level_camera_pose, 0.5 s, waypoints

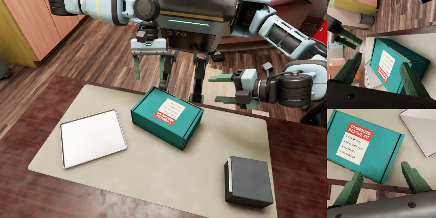R -34 456 503, 3 88 -47, -100 0 -6, 70. L 182 438 426, -74 49 46, 41 87 -27, 70. Base. Camera 626, 2 79 62, 100 -3 0
R492614376503588453400500494070 L546609356426549546541587473070 B500500500

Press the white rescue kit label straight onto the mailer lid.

done
